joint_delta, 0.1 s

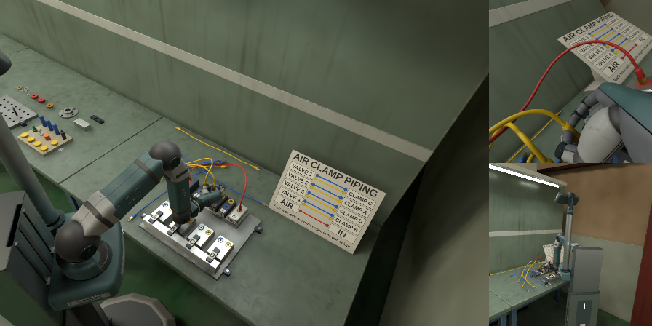R joints -32 63 116 -80 79, 542 344 94, 34 91 -24, 94 -34 5, 1, tips 19 35 106, 19 56 107, 7 45 63. Torso joints 698. Base. Camera 300 -563 1156, 27 66 -70, 95 -30 9

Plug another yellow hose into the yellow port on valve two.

R501496503511495499t500508497i502491495m500500500 B500500500
